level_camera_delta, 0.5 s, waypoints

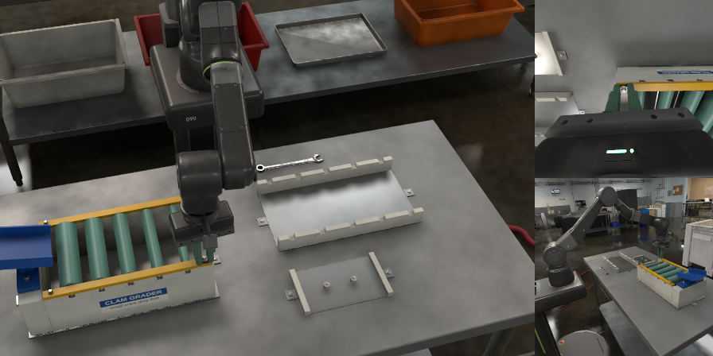R -104 1037 831, 0 100 0, -94 0 -34, 12. Base. Camera 1167, 1 70 71, 100 -2 0

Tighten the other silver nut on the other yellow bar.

R501499500500501500515 B500500500
